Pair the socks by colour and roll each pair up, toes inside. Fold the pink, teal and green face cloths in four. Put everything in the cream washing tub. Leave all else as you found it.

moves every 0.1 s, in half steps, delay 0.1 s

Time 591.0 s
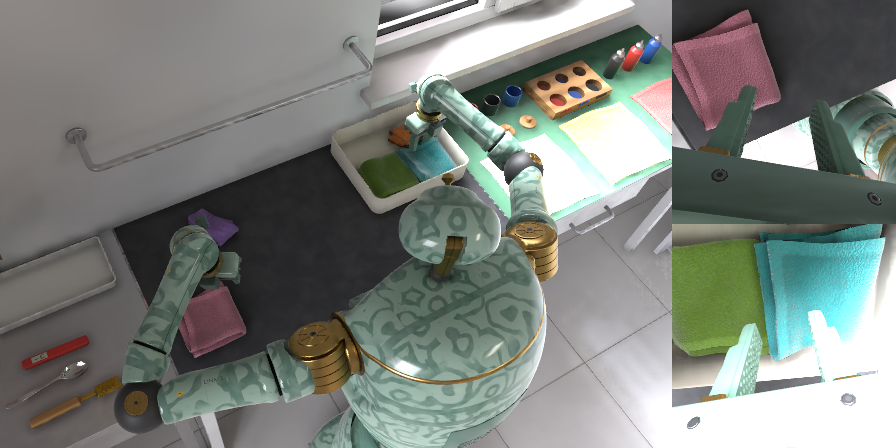C556 R574835546499600507580496560040e629797496 L455814426515596525599486494045e432778344

R457536467494512502500
R458534469495512504500e476524494
R469534475496508501500e480526493
R478536483498506501500
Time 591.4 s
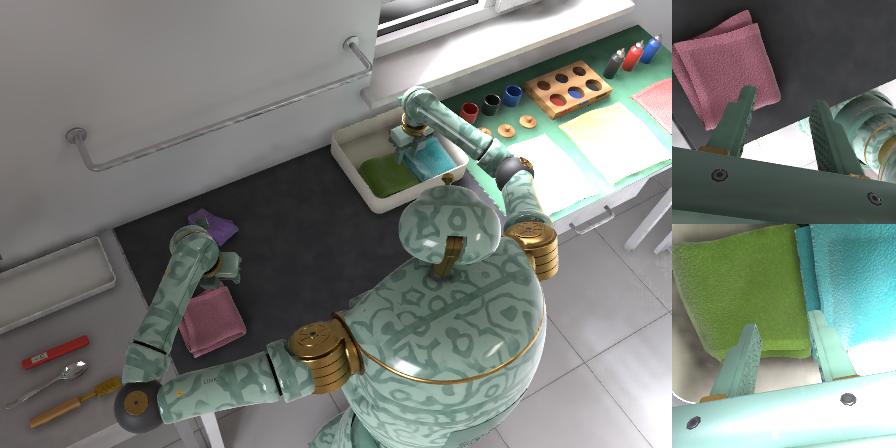C556 R565843539498600503585500553040e625802495 L455814426515596525599486494045e432778344

R487538488498506501500
R490536491498504501500
R491536493498504501500
R493536494499504498500
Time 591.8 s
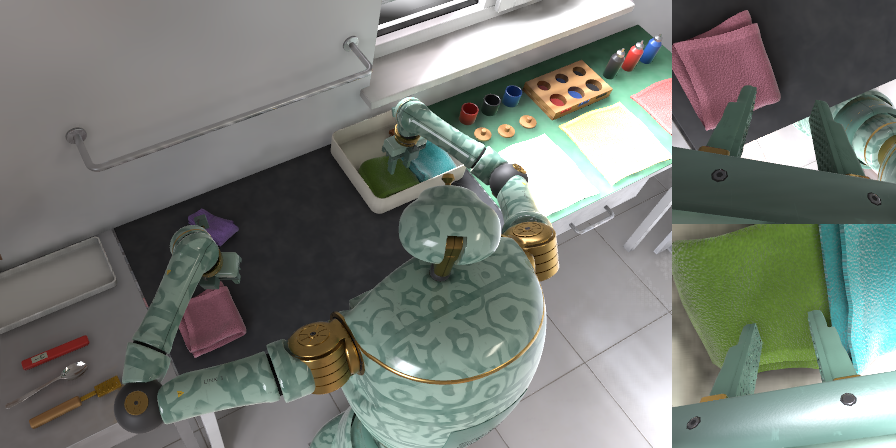C556 R562851537498600502587500550040e622806494 L455814426515596525599486494045e432778344

R494530496499504498500
R496520495
R499510496
hold
